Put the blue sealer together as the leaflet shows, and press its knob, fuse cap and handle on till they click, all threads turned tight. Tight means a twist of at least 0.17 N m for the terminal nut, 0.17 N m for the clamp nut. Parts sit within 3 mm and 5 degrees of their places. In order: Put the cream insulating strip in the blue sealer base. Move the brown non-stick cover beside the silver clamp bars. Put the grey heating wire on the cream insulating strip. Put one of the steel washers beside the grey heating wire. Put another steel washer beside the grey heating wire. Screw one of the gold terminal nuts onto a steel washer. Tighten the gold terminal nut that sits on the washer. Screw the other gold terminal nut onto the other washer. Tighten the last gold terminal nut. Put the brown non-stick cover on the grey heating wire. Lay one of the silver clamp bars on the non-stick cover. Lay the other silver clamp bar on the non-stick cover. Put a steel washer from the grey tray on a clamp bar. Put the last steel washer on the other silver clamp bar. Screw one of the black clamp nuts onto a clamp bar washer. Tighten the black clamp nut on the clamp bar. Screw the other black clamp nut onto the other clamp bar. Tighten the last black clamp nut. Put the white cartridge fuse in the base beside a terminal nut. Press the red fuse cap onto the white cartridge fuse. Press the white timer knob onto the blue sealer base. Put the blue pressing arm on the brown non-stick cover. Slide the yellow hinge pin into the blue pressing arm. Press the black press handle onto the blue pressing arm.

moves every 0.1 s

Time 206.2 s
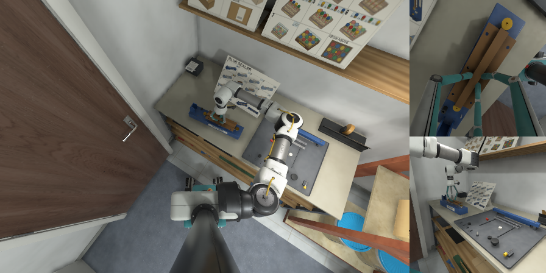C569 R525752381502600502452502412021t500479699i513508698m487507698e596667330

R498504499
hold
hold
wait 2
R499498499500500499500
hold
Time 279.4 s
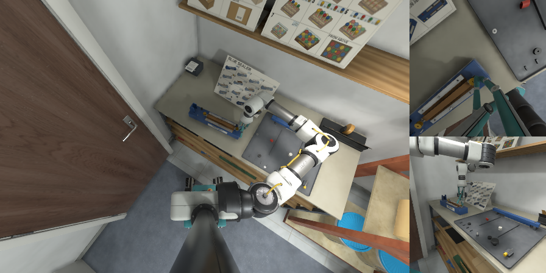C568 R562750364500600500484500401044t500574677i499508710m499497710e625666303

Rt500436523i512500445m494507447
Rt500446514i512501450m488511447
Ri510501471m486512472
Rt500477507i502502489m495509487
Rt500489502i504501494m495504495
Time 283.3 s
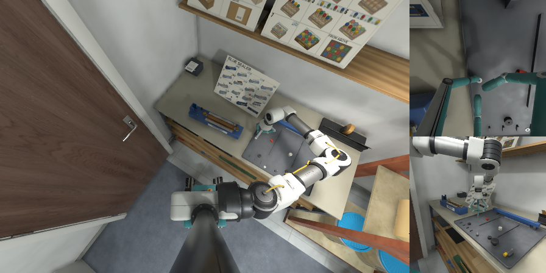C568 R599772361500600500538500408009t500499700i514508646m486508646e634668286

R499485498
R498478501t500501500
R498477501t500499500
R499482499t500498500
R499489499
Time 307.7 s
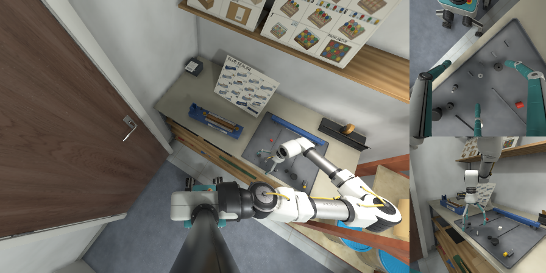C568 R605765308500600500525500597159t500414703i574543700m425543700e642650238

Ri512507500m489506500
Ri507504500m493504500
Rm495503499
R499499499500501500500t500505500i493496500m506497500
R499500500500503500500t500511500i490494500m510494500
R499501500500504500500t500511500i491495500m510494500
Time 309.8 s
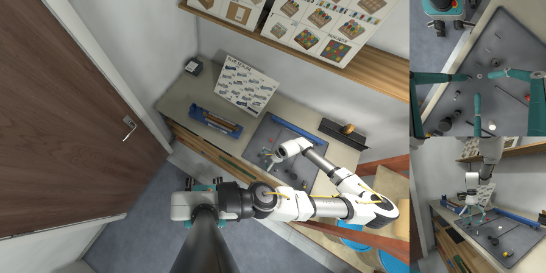C568 R605768309500600500548500587047t500471670i527515675m475514671e642651241

R499501500500506500500t500510498i492495492m508495497
R499502500500506500500t500506499i493496498m505497499
R499502500500506500500t500505500m505498500
R499501500500505500500t500504500i495498500m504498500
R499501499500505500500t500501499i499499499m502499499
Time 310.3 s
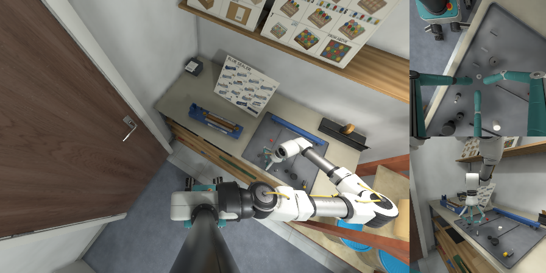C568 R606769309500600500556500583024t500482668i517510668m484509668e642651242

R499501499500506500500t500504498i495497498m505497498
R499501500500506500500t500501500i499499500m501499500
R499501500500506499500t500504499i496498499m504498499
R499501500500505499500t500499501i500500501m499501501
R499501500500505500500
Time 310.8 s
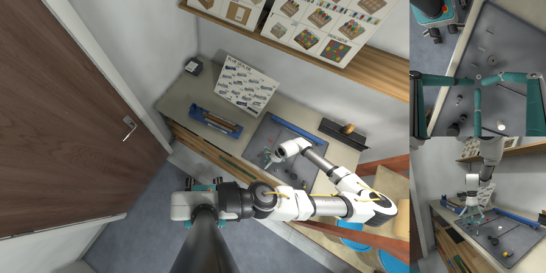C568 R606770310500600500563500578016t500486666i513507666m488507666e642652243

R499501500500505500500
R499501500500506500500
R499502500500506500500
R499502500500505500500
R499503500500505500500
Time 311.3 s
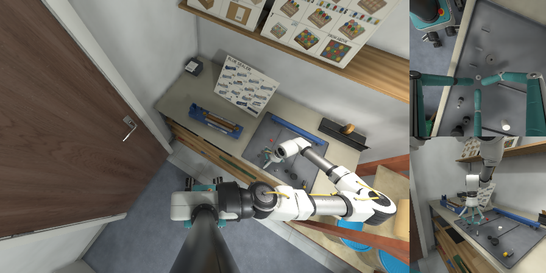C568 R606771310500600500569500572019t500484667i513508667m486508667e643652244

R499504500500504500500
R499505500501504500500
R499505499501503500500
R499504499
R499504499500502500500
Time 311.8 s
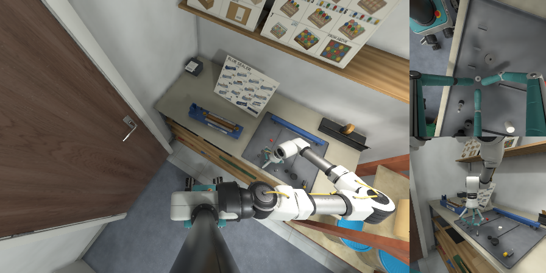C568 R606774310500600500573500569019t500484667i513508667m486508667e643653245

R499504499
R499504499
R499503499
R499503499
R499502499
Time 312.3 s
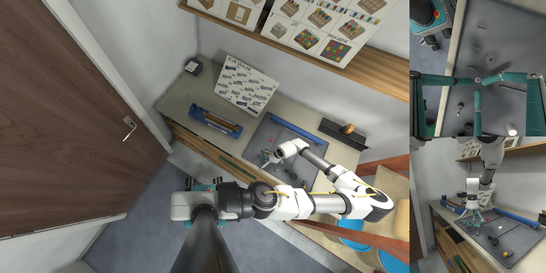C568 R606776310499600500573500568019t500484667i513508667m486508667e643653246

hold
hold
hold
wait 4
R498508500500500499500
R498515500
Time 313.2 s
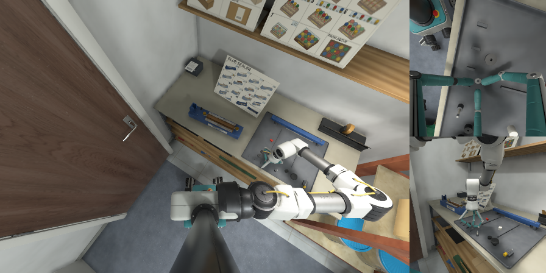C568 R606778310500600500574500568019t500484667i513508667m486508667e643653247

R498516500
R498511500
R498505499
Rt500499501
Ri501500500
Rt500501502i498499501m502498501
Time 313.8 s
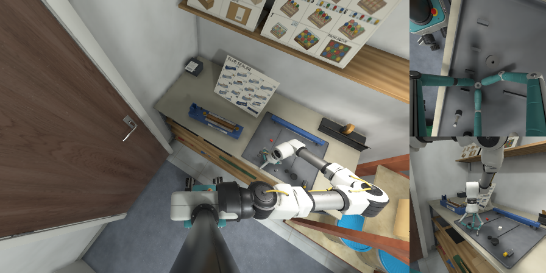C568 R606781310500600500573500568018t500485666i514508667m486509667e643655250

Rt500503501i496498500m504497500
hold
Rt500504501i496497500m504497500
Ri496497500m504498500
Rt500504501i496497500m504498500
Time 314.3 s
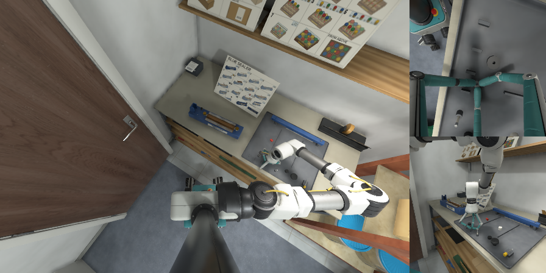C568 R606781310500600500573500568008t500489667i509505668m491505668e643655250

Rt500504501i500501500m500501500
Rt500504501i500501500
Rt500502499i496498498m504498498
Rt500504497i492495495m508495495
Rt500506495i489493493m511493493
R501498500t500507496m511494494
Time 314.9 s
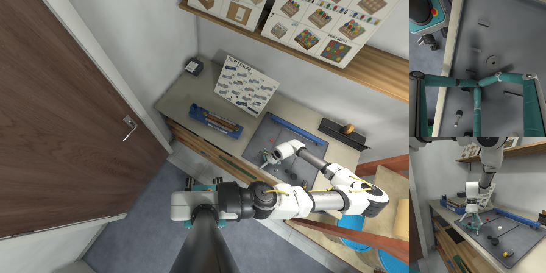C568 R606781310500600500573500568008t500489666i509505667m491505667e643655250

R501492500i490495495
R500483500
R498475499
R498479499
hold
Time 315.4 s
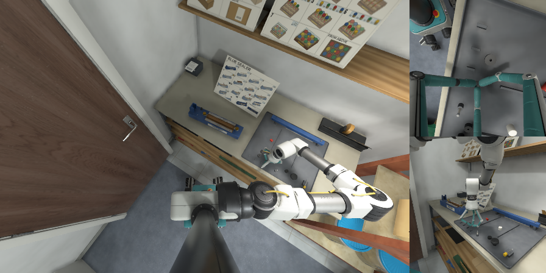C568 R606775310500600500574500568008t500489666i509505668m491505667e643653246

hold
hold
R489495508500502499500
R479490519500505500500
R465485534500507500500
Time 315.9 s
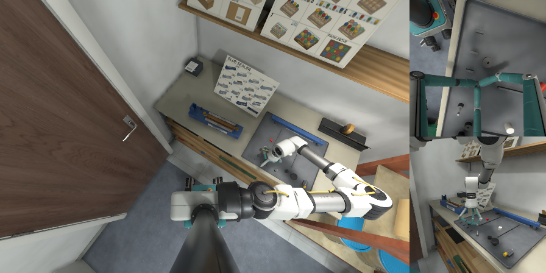C568 R603773313501600500575499566008t500489666i509505668m491505667e643654249

R457482544500509500500
R451480548500510500500
R450479550500511500500e489513562
R449478550500511500500e485510563
R450478550500511499500e481510563
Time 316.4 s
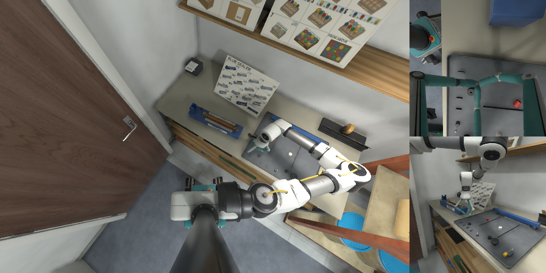C568 R584765333500600500584500554007t500490666i508505668m491505668e639660273

R449478549500511500500i490494494e477509561
R449480550501511500500e473508560
R449482551501511500500e470507558
R448486551501510500500e465506558
R448491551501510500500e461506556
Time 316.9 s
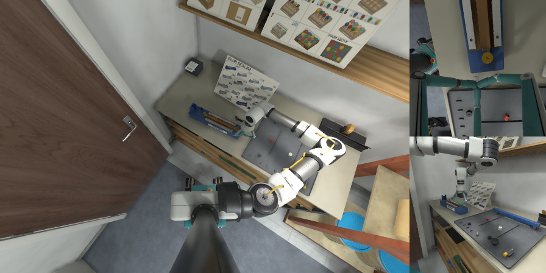C568 R565758353501600500591500541001t500492665i505503666m494503666e627664300

R447495552501511500500t500505499i493497497m507497497
R447499552500511500500
R455502543500510500500t500501503i498499502m502499502
R472502526t500502503
Rt500503502
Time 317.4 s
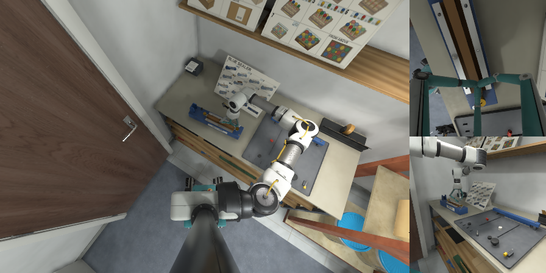C569 R543758375501600498597500526000t500493668i505502668m495502668e610667320

Rt500502499i496498498m503499499
Rt500503497i495497497m505497497
Rm505497497
Ri495497497
R503495494t500501499i497499498m503499498
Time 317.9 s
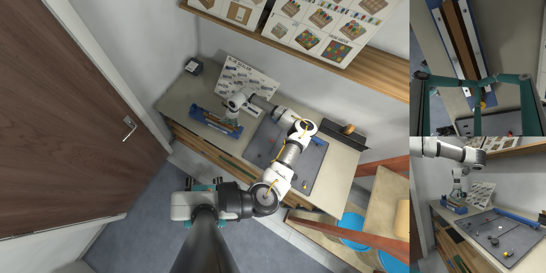C568 R543758376500600499597500526000t500494667i505502669m495502668e609667320

R510491486500501500500t500496500i503502499m497502499
R522491473500502500500t500491500i508505499m492505499
R533496459500503500500t500491500i509505499m491505500
R539503453
R538507454500502500500
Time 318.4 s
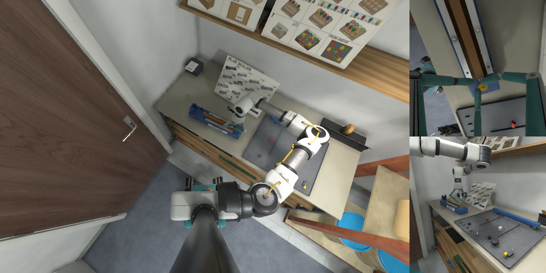C568 R553756364500600500597500523018t500484667i514508667m487508668e621665310

R528511465500502500500
R516514478
R506513490
R501510497
R499505498
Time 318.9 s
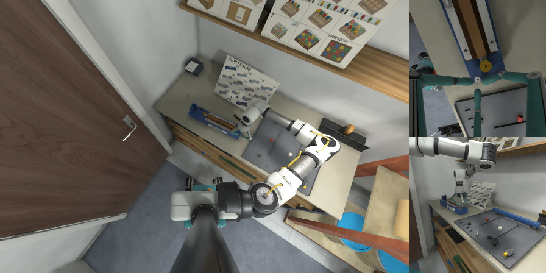C568 R560761355500600500598500521019t500484667i514508667m486508668e626666301

hold
hold
R499499499
hold
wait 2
R498507500
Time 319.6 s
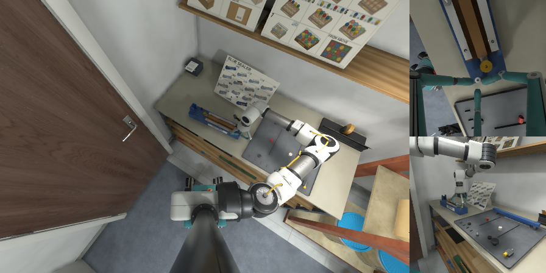C568 R560762355500600500598500521019t500484667i514508667m486508668e626666301

R498514500
R498516500
R498511500
hold
hold
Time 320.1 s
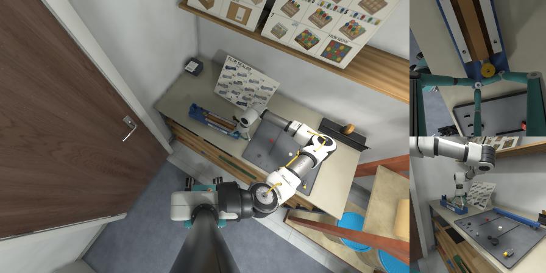C568 R560767355500600500598500521019t500485666i514508667m486508668e625669302

Rt500499501
Rt500504501i496498500m505498500
hold
Ri496498500m500500499
Rt500504501i496498500
Ri496498500m499500499
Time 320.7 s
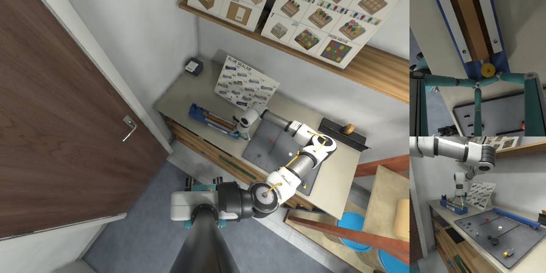C568 R560767355500600500598500522011t500490666i509505667m487508668e626669302

Rt500504501i496498500
Rt500504501i496498500
Rt500500501i500500501
Rt500501499i497498498m504497498
Rt500503497i493496495m508495495
